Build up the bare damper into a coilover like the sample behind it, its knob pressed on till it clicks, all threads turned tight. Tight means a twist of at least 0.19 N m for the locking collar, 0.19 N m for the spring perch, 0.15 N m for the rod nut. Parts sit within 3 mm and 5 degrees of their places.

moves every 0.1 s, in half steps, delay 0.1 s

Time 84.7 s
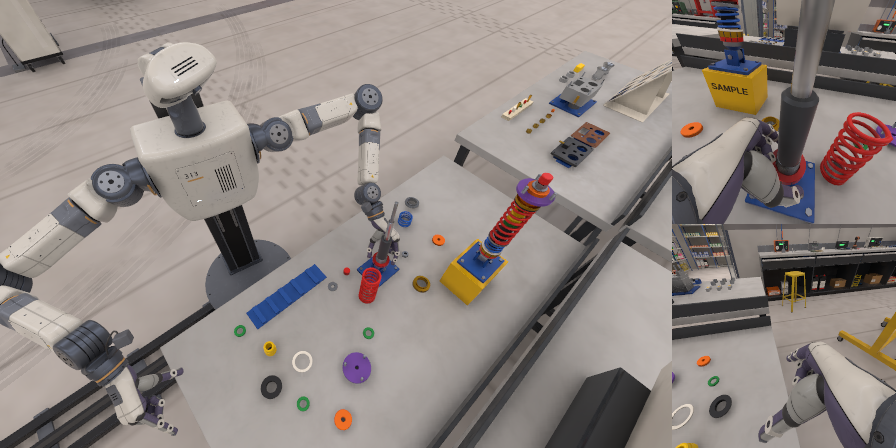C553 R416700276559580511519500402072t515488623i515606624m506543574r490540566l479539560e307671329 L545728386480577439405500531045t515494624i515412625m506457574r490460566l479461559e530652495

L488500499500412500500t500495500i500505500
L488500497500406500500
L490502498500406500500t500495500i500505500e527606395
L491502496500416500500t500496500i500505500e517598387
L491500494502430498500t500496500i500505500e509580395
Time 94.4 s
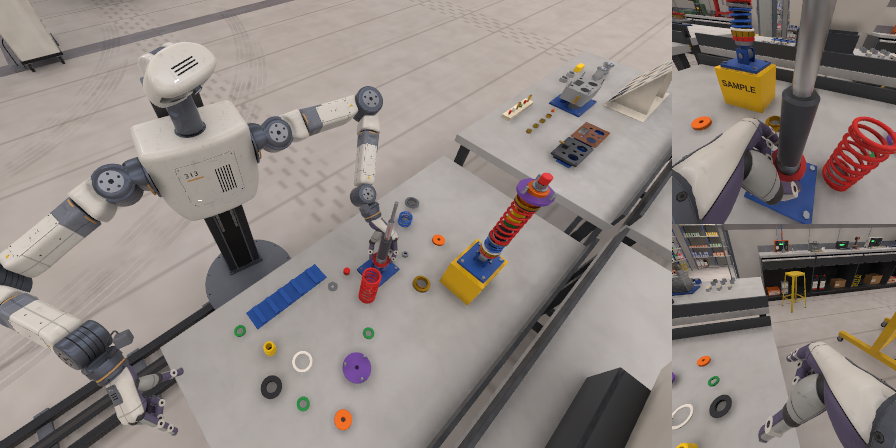C553 R416700276559580511519500402072t515488623i515606624m506543574r490540566l479539560e307671329 L545729386483577438404500527033t515487624i515422625m506455563r490458556l478458551e530653495

L504500499500538500500
L502500498502538500500
L502500498502534500500
L500500500500526500500
L500500500500518500500
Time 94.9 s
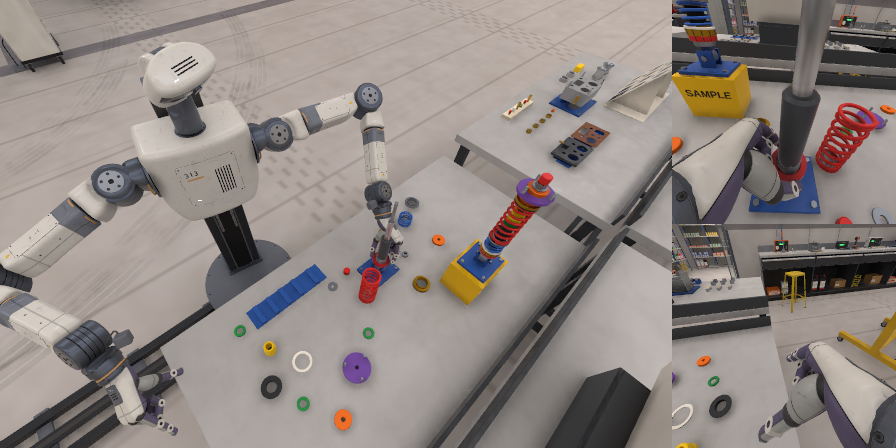C553 R416700276559580511519500402072t515488623i515606624m506543574r490540566l479539560e307671329 L545729386465577447416499555033t516487625i515422625m506455563r490458556l478458551e530651495

L500498500500512500500
L507496504498508500500t500475495r499499500
L511494506498508498500
L507496504500510498500e512450466
L498498498502514500500t498474495i503520496e517446452
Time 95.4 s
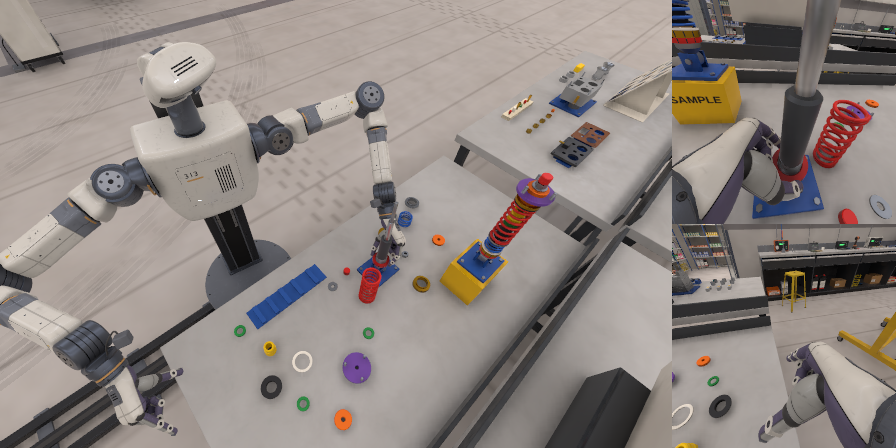C553 R416700275559580511519500402072t515488623i515606624m506543574r490540566l479539560e307671329 L546729386460577450423501563034t518489625i515424625m506455563r490457556l478458551e531645491

L497498497502516502500
L498498500500514502500
L498498500500514500500
L498498500500512500500
L500498500500514500500t497473495e506480471
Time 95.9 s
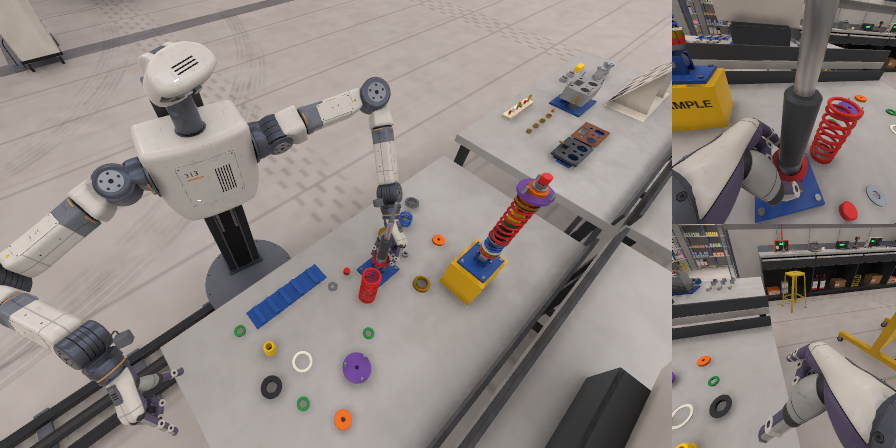C553 R416700276559580511519500402072t515488623i515606624m506543574r490540566l479539560e307671329 L546729386455577455430501571034t517488625i515423625m506455563r490457556l478458551e534637482

L500498500500512502500
L500498498500516500500t497475496
L500498498500526500500
L501498496500532500500
Lt497474495i503522496
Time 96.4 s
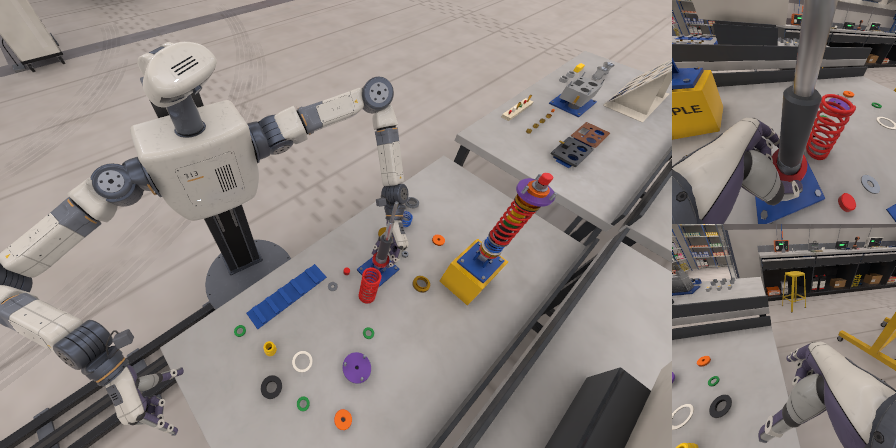C553 R416700276559580511519500402072t515488623i515606624m506543574r490540566l479539560e307671329 L546729386449577461440501580034t516487625i515422625m506455563r490457556l478458551e536633473

L500498498500510500500
hold
Lt496475495
L498498500
hold
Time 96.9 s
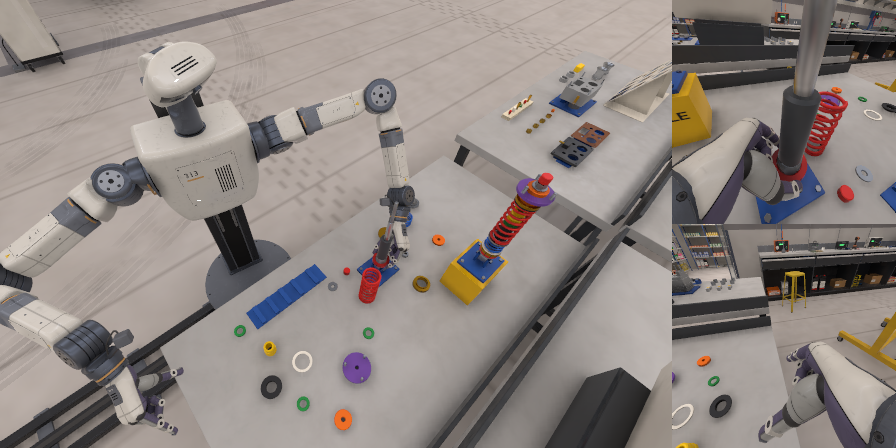C553 R416700276559580511519500402072t515488623i515606624m506543574r490540566l479539560e307671329 L546729385446577465445500584034t516488625i514423625m506455563r490457556l478458551e536632471

L500498500500506500500
L500498500500512500500
L500498498500518500500
L500498498502522500500
L500498498502522500500
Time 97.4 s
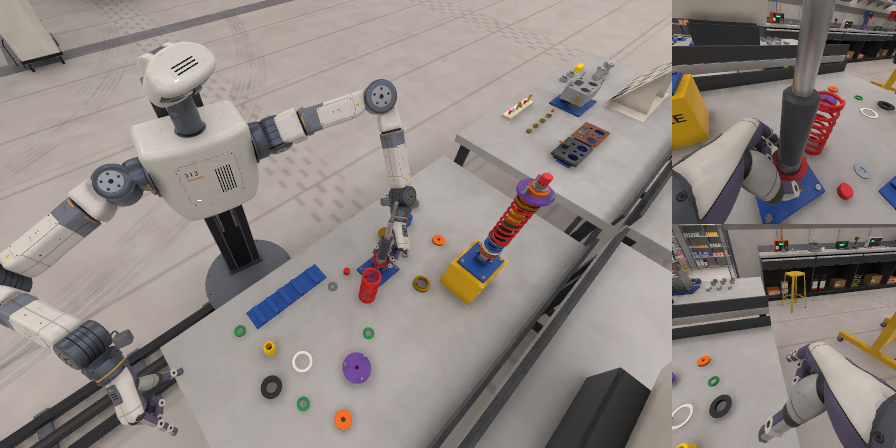C553 R416700276559580511519500402072t515488623i515606624m506543574r490540566l479539560e307671329 L545729385444577468451501587034t517488625i514422625m506455563r490457556l478458551e537631467

L500498498500516500500t494475495
hold
hold
Lt492475495i505523496
hold
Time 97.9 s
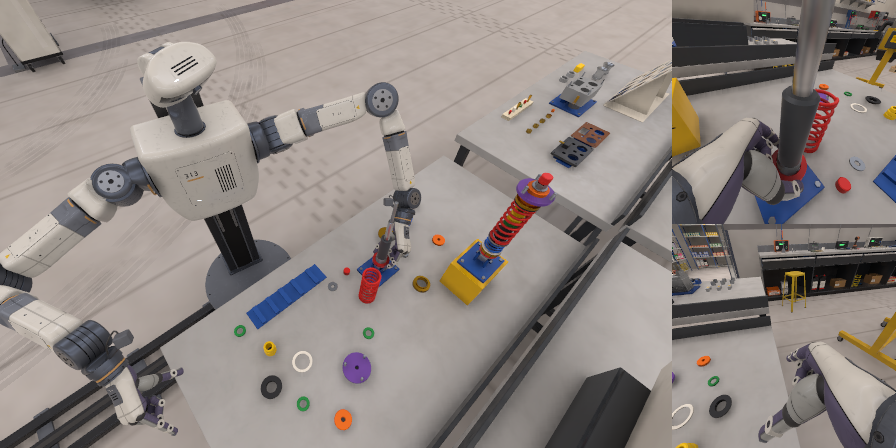C553 R416700276559580511519500402072t515488623i515606624m506543574r490540566l479539560e307671329 L545729385443577472456501590034t518488625i514422625m506455563r490457556l478458551e537631465

Lt494483497i503515498
Lt498496500i500504500
Lt500502500i499499500
Lt500503500i500497500
L500500502t500505500i500493500m500500501r500500501l500500501
Lt498508500i501489500m500501505r500502503
Lt498505499i501492500m500500506r501503504l501502505
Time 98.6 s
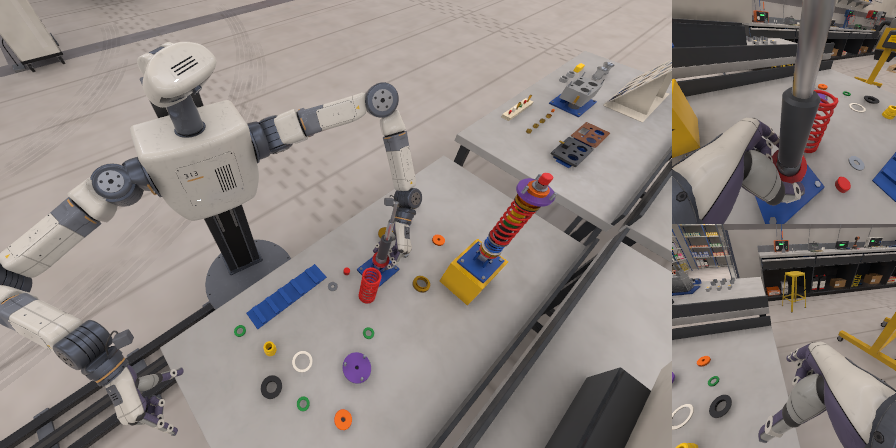C553 R416700276559580511519500402072t515488623i515606624m506543574r490540566l479539560e307671329 L545728385442577473458501591042t518493625i513416625m506455563r490457557l478458552e537630464

Lt498501499i501497500m500500506r501503504l500501503
Lm500500506r500501506l501503504
Lm500501505l501502503
Ll501501503
Lr500500502
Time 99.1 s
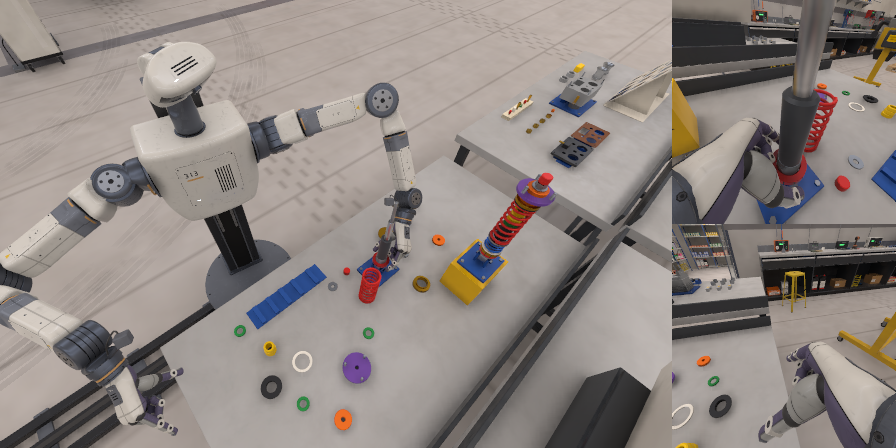C553 R416700276559580511519500402072t515488623i515606624m506543574r490540566l479539560e307671329 L545728385442577473458500591047t515496624i514411625m506456573r490460565l479462558e537630464

Lm500500501r500500501
Ll500500501
L511498505
L528496512
L541492526
L546488535
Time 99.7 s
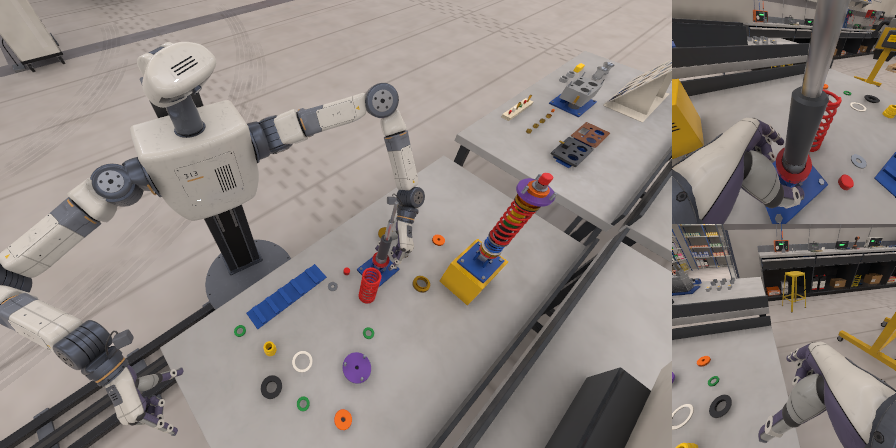C553 R416700276559580511519500402072t515488623i515606624m506543574r490540566l479539560e307671329 L549728387442577473458500591047t515495624i514411625m506456574r490460566l479461559e537630464

L529478555
L504470577
L478464598
L470460608
L467458612
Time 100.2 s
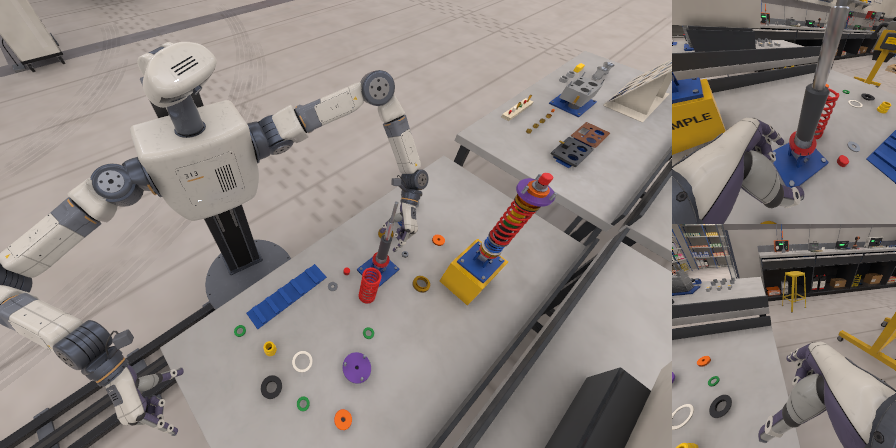C553 R416700276559580511519500402072t515488623i515606624m506543574r490540566l479539560e307671329 L550721407442577473458501591047t515495624i514411625m506456574r490460566l479461559e532622475

L469460606
L475468587
L482476562
L491486533
hold
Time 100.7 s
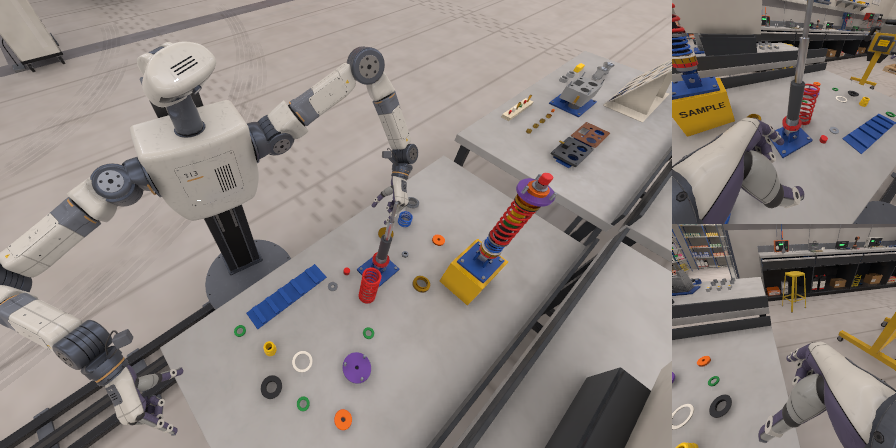C553 R416700276559580511519500402072t515488623i515606624m506543574r490540566l479539560e307671329 L545714425442577472458501591047t515495624i514411625m506456574r490460566l479461559e525613481

L500500502
hold
hold
hold
L502500498
L509500498499498496500
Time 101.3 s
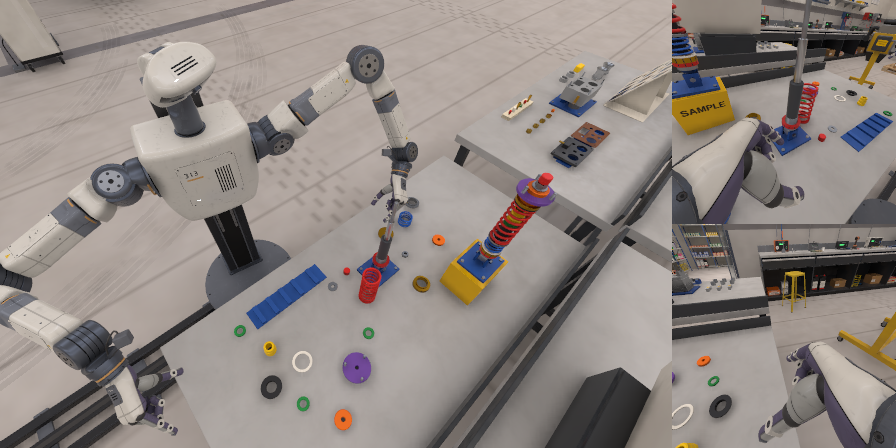C553 R416700276559580511519500402072t515488623i515606624m506543574r490540566l479539560e307671329 L545713426442577473458500591047t515495624i514411625m506456574r490460566l479461559e524612481

L519498498497496493500
L527498500496492489500
L537498500497490485500
L547496500496488481500
L557494500495486478500
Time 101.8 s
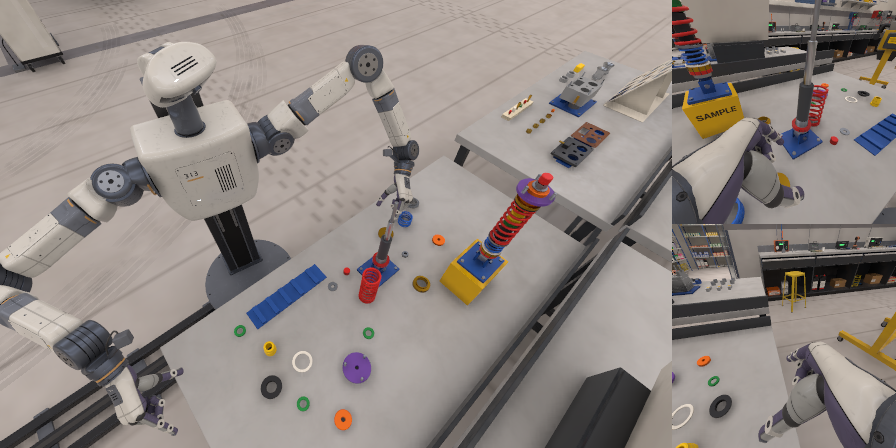C553 R416700276559580511519500402072t515488623i515606624m506543574r490540566l479539560e307671329 L553713425452581468453507588047t515495624i514411625m506456574r490460566l479461559e523613483

L564494500493484476500
L571492503493480474500e489520539
L578490507494478472500e489524543
L584488510494476470500e489526543
L588488511496472471500e491528539
